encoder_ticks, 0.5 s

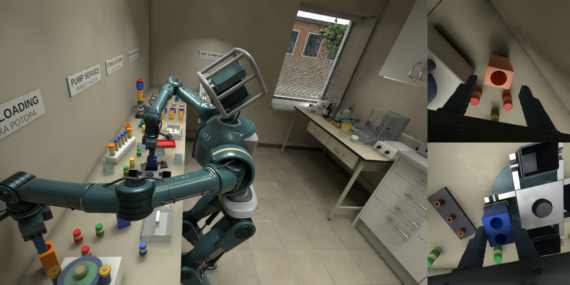R joints 117 38 -117 124 -77 71 77, 358 -131 159, 0 0 -100, -2 100 0, 37. L joints 98 34 -109 50 -75 83 -128, 611 328 146, 0 -1 -100, 62 -79 1, 64. Torso joints 356. Base. Camera 218 766 762, -16 -87 -48, -98 10 14
3384,2482,716,3455,1176,2856,2924,37,3164,2431,810,2615,1195,2997,595,64,356,0,0,2048

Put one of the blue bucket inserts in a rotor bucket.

3343,2470,683,3454,1117,2816,2945,32,3163,2431,810,2614,1195,2996,594,64,356,0,0,2048
